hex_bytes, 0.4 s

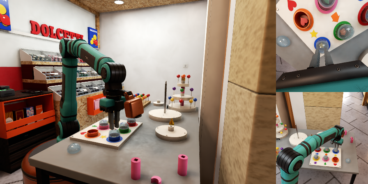R -99 246 653, 0 100 0, 68 0 74, 16. Camera 1101, 0 15 99, 100 -1 0

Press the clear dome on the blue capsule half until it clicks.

810820892800800800DAB
